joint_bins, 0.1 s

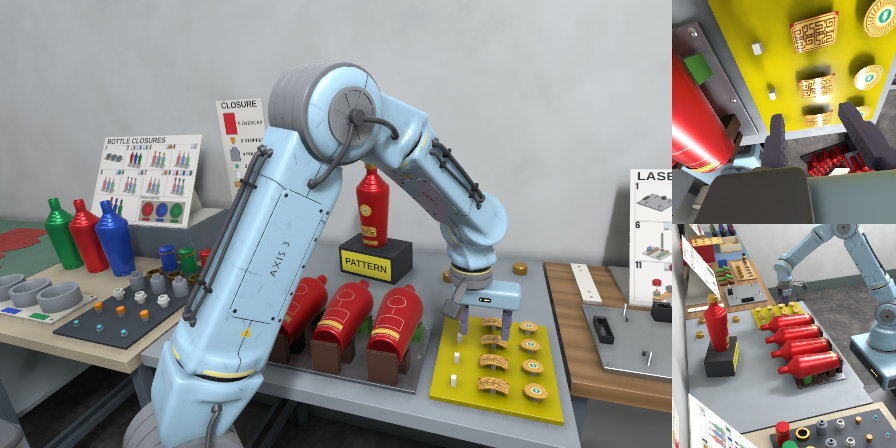R joints 41 26 4 107 -17 55 -48, 438 -286 79, 0 1 -100, -3 -100 -1, 54. Torso joints 375. Base. Camera -189 -294 500, 88 33 -34, 32 -94 -8

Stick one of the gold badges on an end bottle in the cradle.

129 132 128 127 129 125 127 190 128 128 128 128
